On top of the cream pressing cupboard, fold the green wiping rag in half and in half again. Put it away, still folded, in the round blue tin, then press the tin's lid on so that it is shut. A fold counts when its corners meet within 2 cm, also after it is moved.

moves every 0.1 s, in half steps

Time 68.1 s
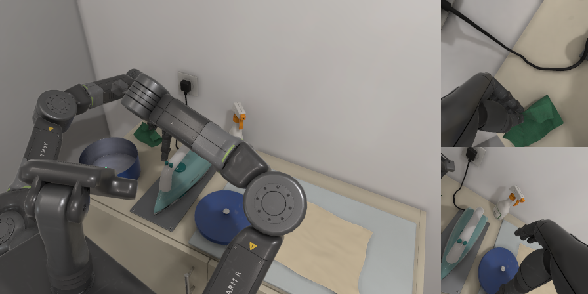C543 R479633397500600500558500582096t515488623i521606624m504606625r487607622l472604602e525600327 L441697491472595484436469430000t514462626i521450625m504452626r487453621l472451609e393631420

hold
hold
L492498494493498496500
L486502491486494491500
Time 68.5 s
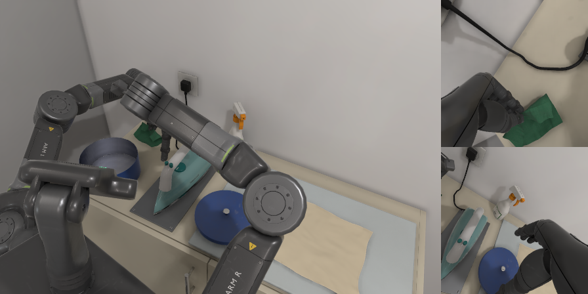C543 R479633397500600500558500582096t515488623i521606624m504606625r487607622l472604602e525600327 L440698491473594481436468430000t514462626i521450625m504452626r487453621l472451609e393631421

L482506490483492491500
L482508490486494491500
L482510490489496494500
L483508491492498494500
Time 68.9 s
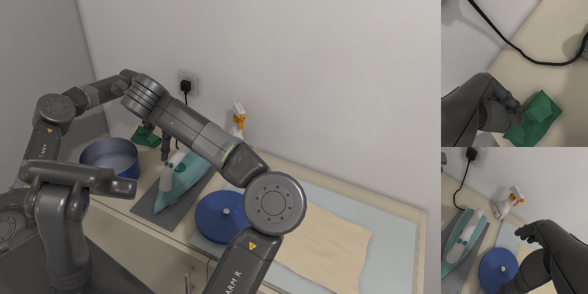C543 R479633397500600500558500582096t515488623i521606624m504606625r487607622l472604602e525600327 L437700489479594472437465431000t514462626i521450625m504452626r487453621l472451609e391634421

L492504494494498497500
L496500496
hold
hold
hold
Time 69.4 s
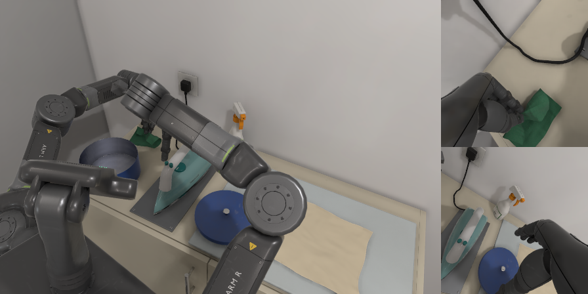C543 R479633397500600500558500582096t515488623i521606624m504606625r487607622l472604602e525600327 L436700489480593470437464431000t514462626i521450625m504452626r487453621l472451609e390635421

L499488496507500496500
L497476494514498489500
L497462494524498482500
L497458494529498478500
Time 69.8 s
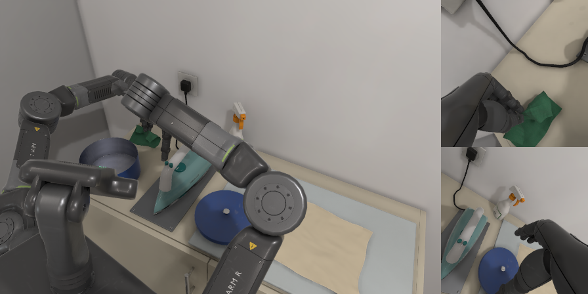C543 R479633397500600500558500582096t515488623i521606624m504606625r487607622l472604602e525600327 L436696489487597480435477427000t514462626i521450625m504452626r487453621l472451609e383632420

L504460499533498477500
L513466504534498475500
L522472512533498474500
L527476519533496474500
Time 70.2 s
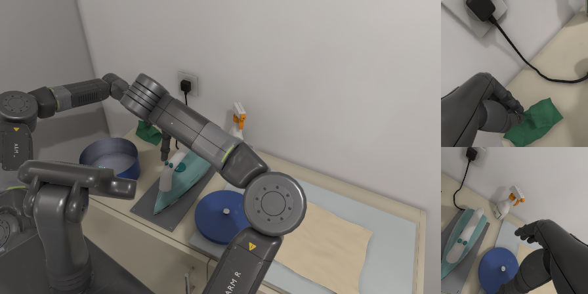C543 R479633397500600500558500582096t515488623i521606624m504606625r487607622l472604602e525600327 L439691492504600502435504424000t514463626i521451625m504452626r487453621l472451609e371630415

L528478520532496475500
L528480520533496477500
L528480517533498477500
L525484517533498477500
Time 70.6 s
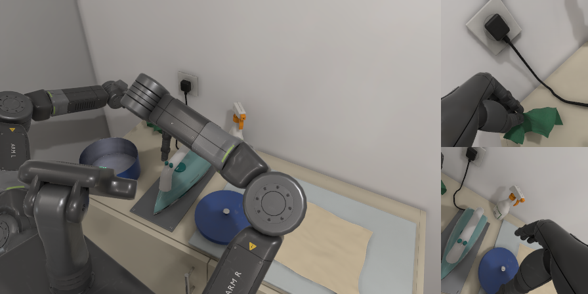C543 R479633397500600500558500582096t515488623i521606624m504606625r487607622l472604602e525600327 L445687497519596523439529426000t514463626i521451625m504452626r487453621l472451609e368629414

L521488513527498479500e506492500
L520500506522500482500e493520504
L511512500513500487500e483544508
L501530496507500493500e480552508
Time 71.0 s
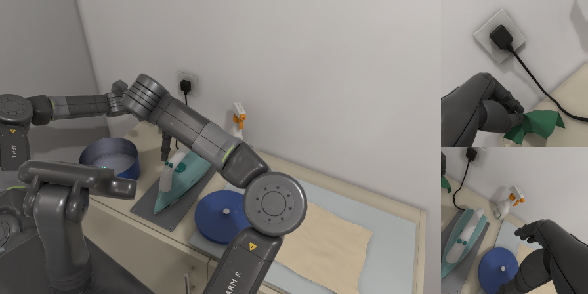C543 R479633397500600500558500582096t515488623i521606624m504606625r487607622l472604602e525600327 L448688499528590534443544431000t514463626i521451625m504452626r487453621l472451609e367631414

L492536489e474548502
L486538480e469548499
L479532473e463538494
L475528468e465532487
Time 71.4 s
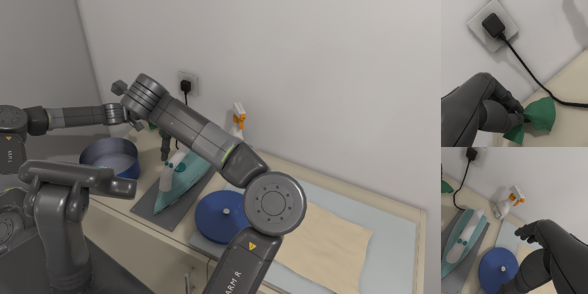C543 R479633397500600500558500582096t515488623i521606624m504606625r487607622l472604602e525600327 L445696495529589535443545431000t514463626i521451625m504452626r487453621l472451609e361640414

L477524467496500504500e475508491
Re497496500 L479524470490500510500e496478493
L485520473483500514500e517450497
L485524476480500517500e532440502
